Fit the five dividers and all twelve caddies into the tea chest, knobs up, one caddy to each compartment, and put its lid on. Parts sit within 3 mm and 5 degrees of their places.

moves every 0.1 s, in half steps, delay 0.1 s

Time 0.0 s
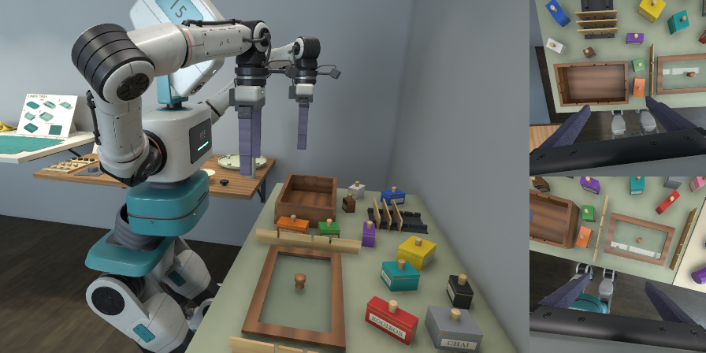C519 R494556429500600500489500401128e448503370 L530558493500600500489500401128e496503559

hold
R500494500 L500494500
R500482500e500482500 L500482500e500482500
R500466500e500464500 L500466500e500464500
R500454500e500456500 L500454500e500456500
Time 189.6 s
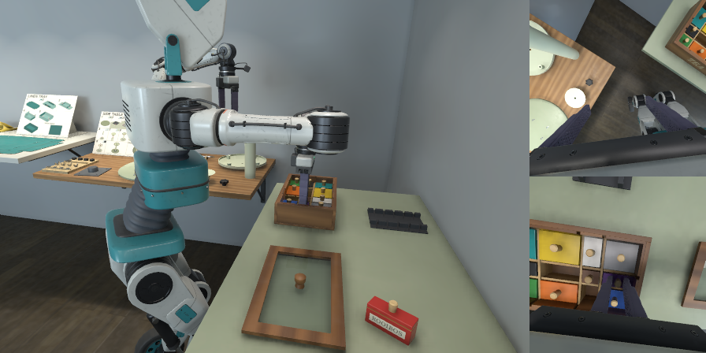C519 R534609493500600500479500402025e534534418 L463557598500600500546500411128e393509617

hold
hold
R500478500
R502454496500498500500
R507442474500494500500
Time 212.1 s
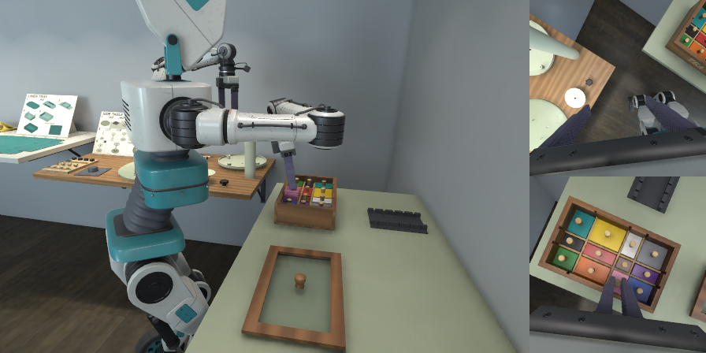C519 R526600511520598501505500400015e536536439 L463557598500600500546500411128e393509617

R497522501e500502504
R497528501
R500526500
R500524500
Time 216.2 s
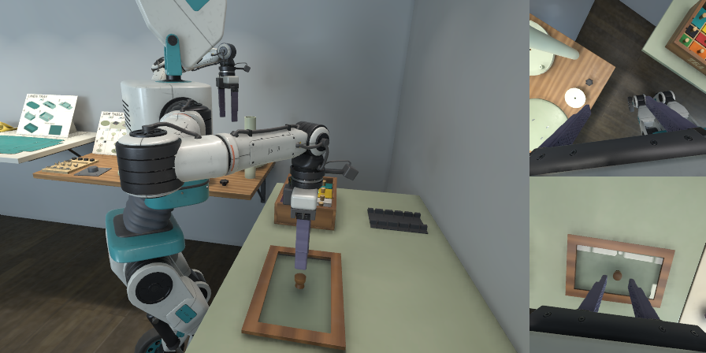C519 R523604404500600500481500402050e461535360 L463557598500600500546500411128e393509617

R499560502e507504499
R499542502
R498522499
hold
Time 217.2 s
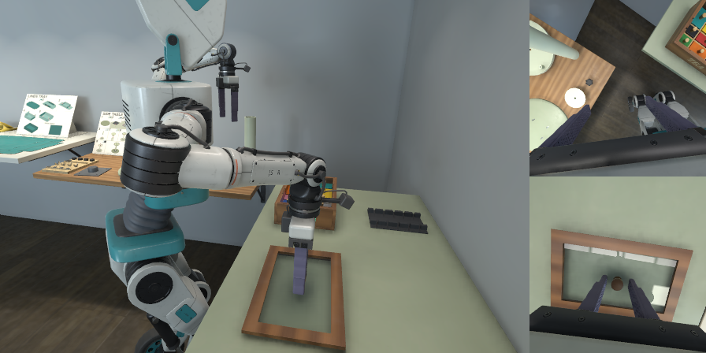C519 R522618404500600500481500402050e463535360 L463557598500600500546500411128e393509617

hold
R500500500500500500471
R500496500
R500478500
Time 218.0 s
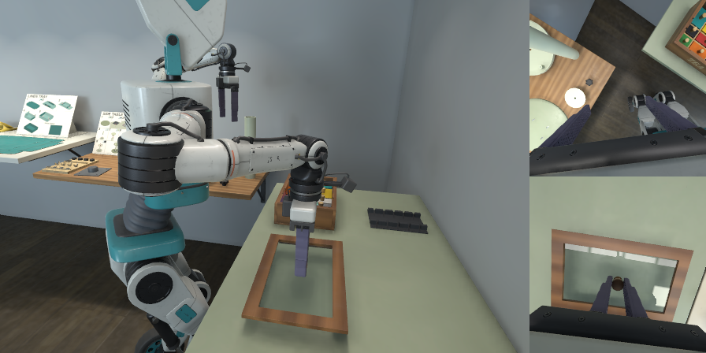C519 R522607404500600500481500402025e461535360 L463557598500600500546500411128e393509617

R508412543
R514442574
R518476599
R519494611
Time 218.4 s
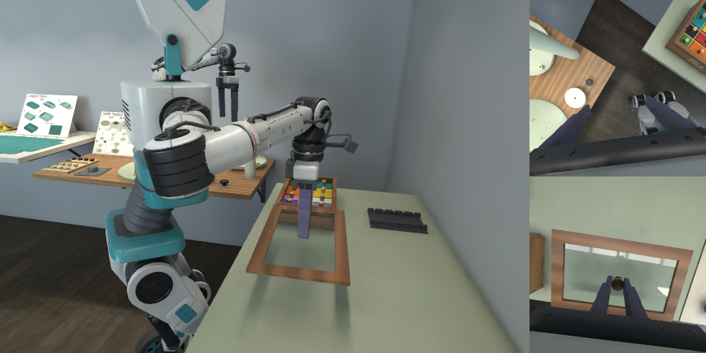C519 R525591416500600500481500402025e471536361 L463557598500600500546500411128e393509617

R518498613502500501500
R519498611
R520498612
R520498612
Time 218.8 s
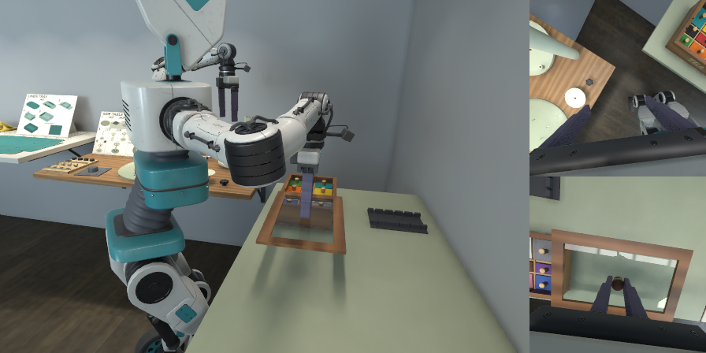C519 R529591441499600499480499402025e498535371 L463557598500600500546500411128e393509617

R519498611501502498500e593496583
R519500611e583490589
R520498612
R519498611
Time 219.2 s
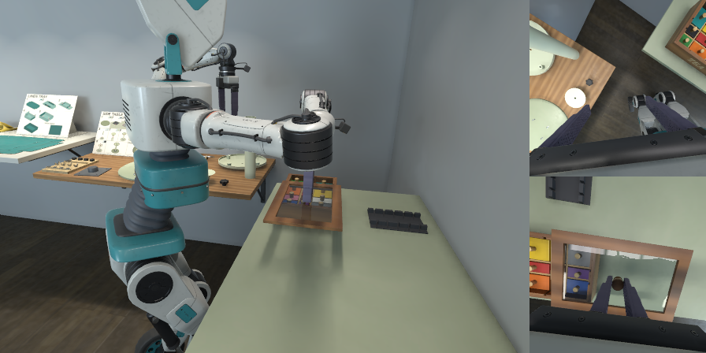C519 R533591465500600499479499402025e520534390 L463557598500600500546500411128e393509617

R519498611
R519500611
R521498610503500499500
R521498610
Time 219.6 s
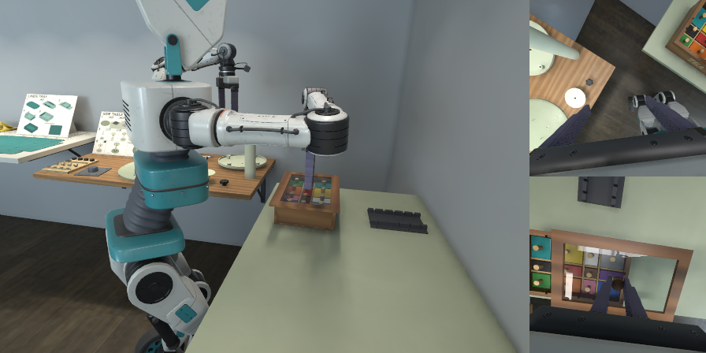C519 R537591490499600499479499402025e532534413 L463557598500600500546500411128e393509617

R521502607
R518512597e508498589
R516522579501502498500e502504574
R511528550e499510543
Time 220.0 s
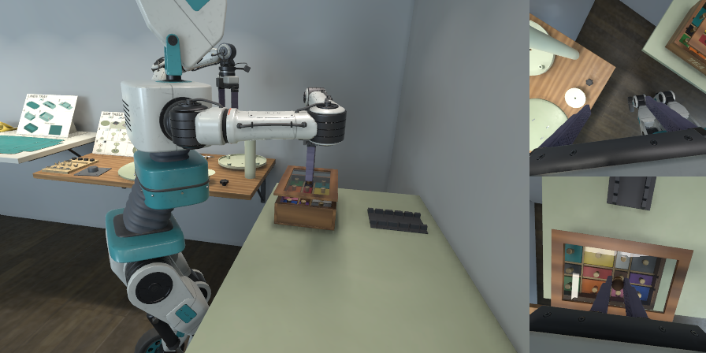C519 R540593513499600499479499402025e536533436 L463557598500600500546500411128e393509617

R506530522e500512516
R506520506e500510500
Re501502498
hold
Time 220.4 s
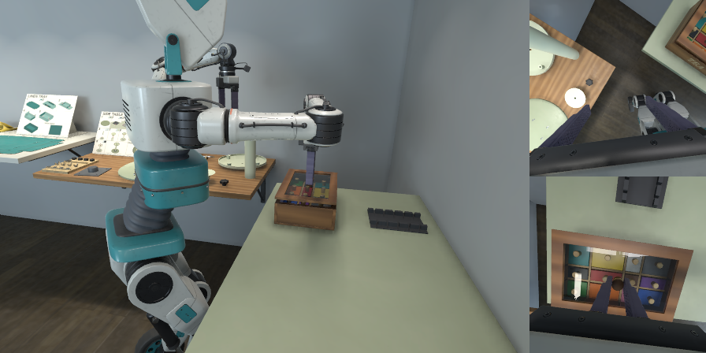C519 R541598518500600500478500402025e536536443 L463557598500600500546500411128e393509617

hold
hold
R499500497
R498504499
R500508500
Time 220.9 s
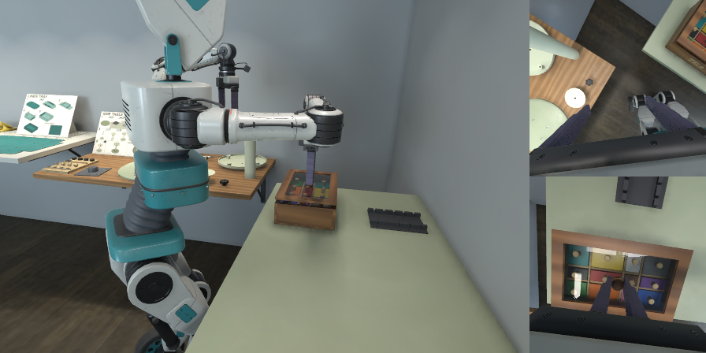C519 R541599517500600500478500402025e536536443 L463557598500600500546500411128e393509617

R500508500
R500506500
R500506500
R500508500
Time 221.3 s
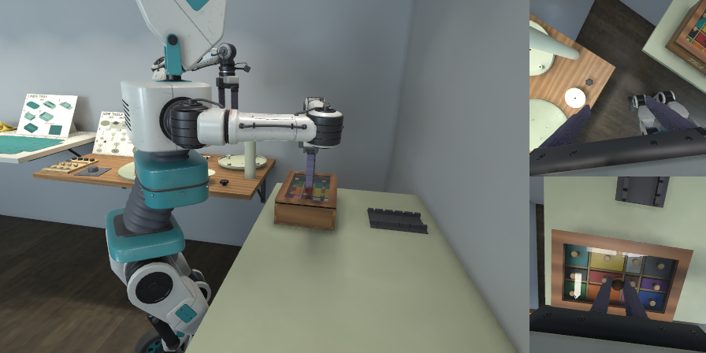C519 R542600517500600500478500402025e536537443 L463557598500600500546500411128e393509617

R500508500
hold
hold
R499504497500500500525
hold
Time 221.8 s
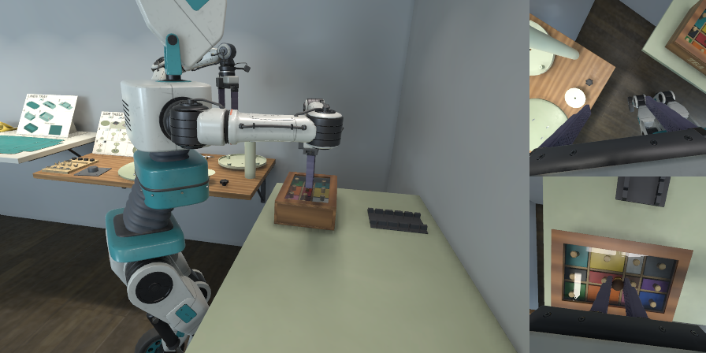C519 R542601518500600500478500402025e536537443 L463557598500600500546500411128e393509617

hold
R500502500
hold
hold
R500490500
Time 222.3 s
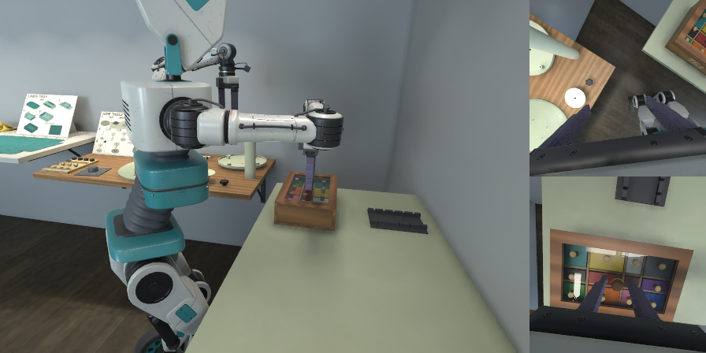C519 R542602517500600500478500402050e536538442 L463557598500600500546500411128e393509617

R500470500
R500448500
R500428500
R500418500
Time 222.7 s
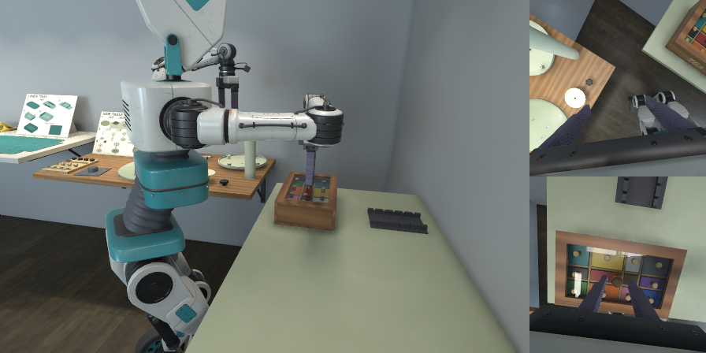C519 R542596517500600500478500402050e536535443 L463557598500600500546500411128e393509617

R500416500e496454507
R500430500
R500448500
R500470500
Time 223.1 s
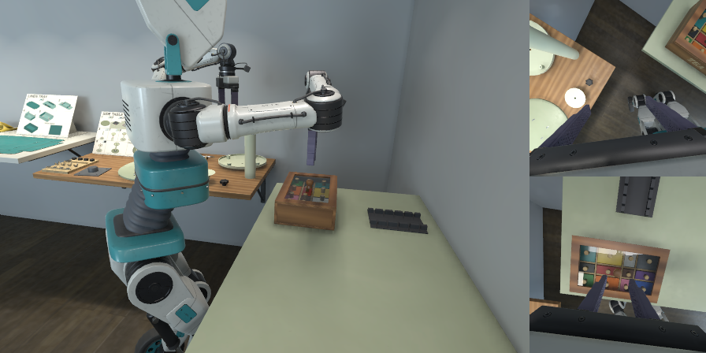C519 R542578517500600500478500402050e536526444 L463557598500600500546500411128e393509617

R500488500
hold
hold
hold
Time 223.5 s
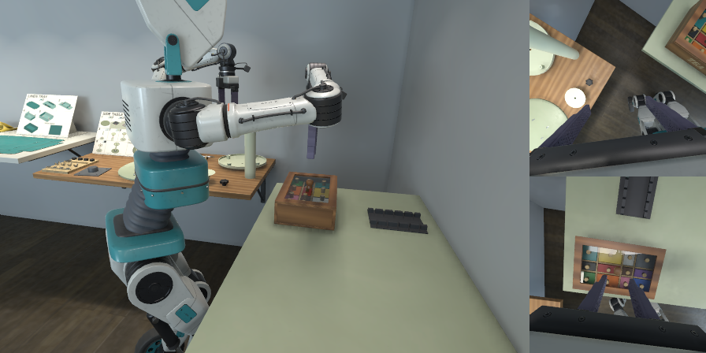C519 R541574517500600500478500402050e535524445 L463557598500600500546500411128e393509617

hold
hold
hold
hold
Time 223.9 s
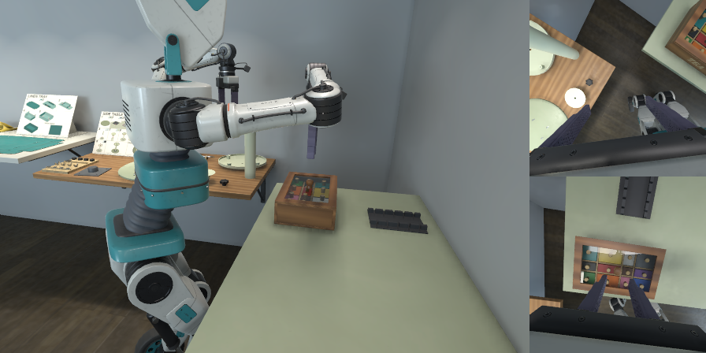C519 R541574517500600500478500402050e535524445 L463557598500600500546500411128e393509617

hold
hold
hold
hold
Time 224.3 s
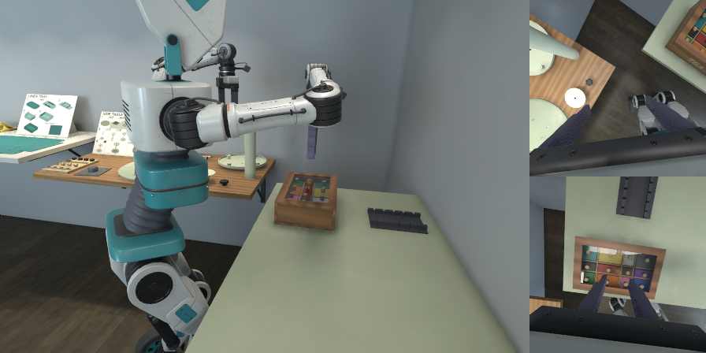C519 R541574517500600500478500402050e535524445 L463557598500600500546500411128e393509617

done
